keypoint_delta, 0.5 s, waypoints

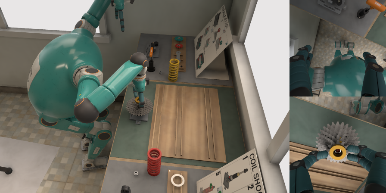R -27 867 860, 0 100 0, -22 0 98, 43, tips 0 -30 130, 12 29 130, -12 29 131. L -138 707 1327, 0 100 0, 22 0 -98, 126, tips 0 75 145, 12 -74 147, -12 -74 147. Base. Camera 958, 0 70 72, 100 0 0

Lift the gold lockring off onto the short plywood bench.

R500500500482500506518500495t500505500i500496500m500495500 L500500500 B500500500
